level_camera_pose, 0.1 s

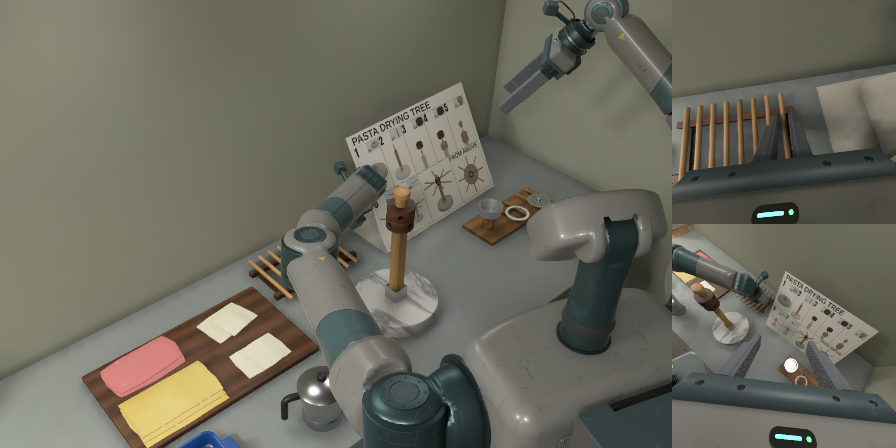R 364 741 1400, -59 79 17, 28 0 96, 85. L -26 1126 1409, -33 86 40, 77 0 64, 18. Base. Camera 1156, 0 61 79, 100 1 0
R591685600441579517528500596085 L494782602467586540577500564018 B500500500

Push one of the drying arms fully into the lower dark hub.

L494783602467585540577500564018
